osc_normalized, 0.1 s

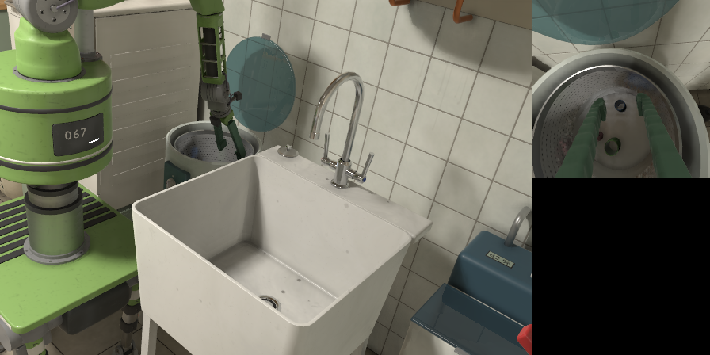R 141 660 214, -12 48 -87, 99 13 -6, 68. Camera 1310 -669 1103, -52 70 -49, 75 65 13

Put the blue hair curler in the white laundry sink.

[-0.040, 0.014, -0.113, -0.017, -0.015, 0.044, 0.03]
